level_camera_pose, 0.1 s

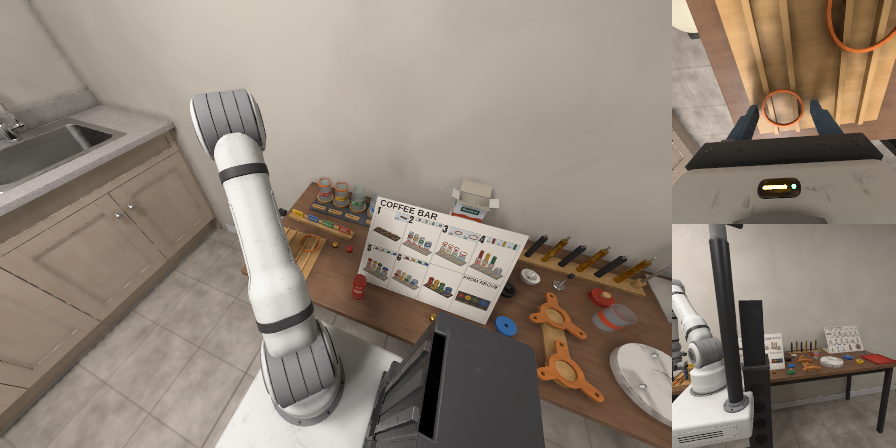R -229 730 527, 0 100 0, 92 0 -40, 74. Base. Head -66 47. Camera 757, 0 73 68, 100 0 0
R443682382500600500592500460074 B500500500 E500500

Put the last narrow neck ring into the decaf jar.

R443682382500600500592500460034
